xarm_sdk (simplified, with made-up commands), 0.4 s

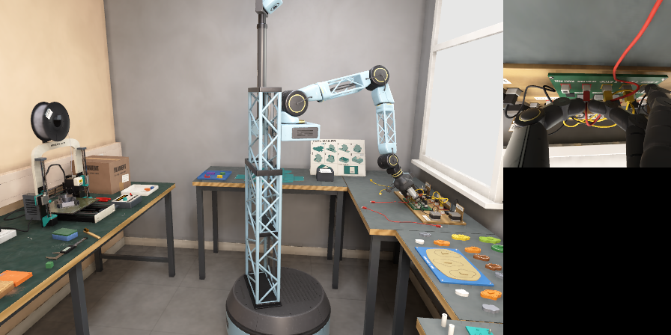R 742 -158 54, 61 -14 -78, 30 95 6, 3, tips 0 -15 159, 30 106 171, 0 11 161, -30 106 171. Base. Camera -506 -1774 635, 19 96 -21, 98 -19 0
arm.set_servo_cartesian([742.1, -158.0, 53.9, 175.6, 38.9, 159.8])
arm.set_gripper_position(19)
arm.move_thumb(0.0, -15.3, 159.2)
arm.move_index(30.3, 105.7, 170.7)
arm.move_middle(0.0, 11.4, 160.9)
arm.move_ring(-30.3, 106.0, 171.0)
base.move(0.0, 0.0, 0.0)

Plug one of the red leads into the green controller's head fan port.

arm.set_servo_cartesian([708.0, -175.7, 99.9, 171.5, 36.4, 154.3])
arm.set_gripper_position(56)
arm.move_thumb(0.0, -17.9, 157.6)
arm.move_index(30.3, 124.3, 156.9)
arm.move_middle(0.0, 15.5, 159.8)
arm.move_ring(-30.3, 124.3, 157.1)
